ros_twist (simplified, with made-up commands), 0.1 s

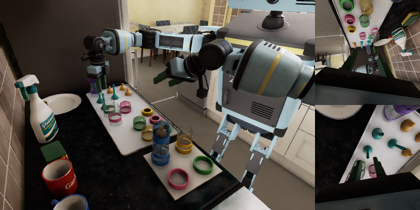R 497 -549 124, 0 0 -100, -87 -49 0, 34. L 449 -180 259, 7 -79 -61, 91 -20 37, 58. Base. Camera 881 214 516, -61 -60 -52, -71 71 1

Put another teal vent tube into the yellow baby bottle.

right_twist: {linear: {x: 0.002, y: -0.010, z: -0.011}, angular: {x: -0.01, y: -0.02, z: 0.02}}
right_gripper: {position: 0.034}
left_twist: {linear: {x: 0.001, y: -0.004, z: -0.001}, angular: {x: 0.00, y: 0.00, z: 0.00}}
left_gripper: {position: 0.058}
cmd_vel: {linear: {x: 0.000, y: 0.000}, angular: {z: 0.00}}
